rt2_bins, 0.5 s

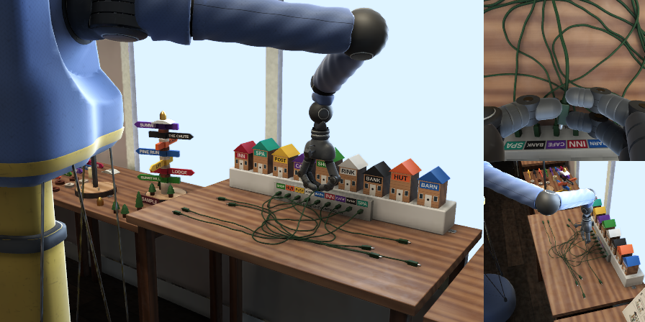R 656 -625 120, 2 -1 -100, 45 89 0, 4, tips 0 -15 159, 15 11 160, -15 13 160. Base. Camera -1039 -843 649, 93 27 -25, 28 -96 0

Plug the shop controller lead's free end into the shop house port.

0 203 147 119 128 128 158 255 128 128 128 128 128 128 128 128 128 128 128 128
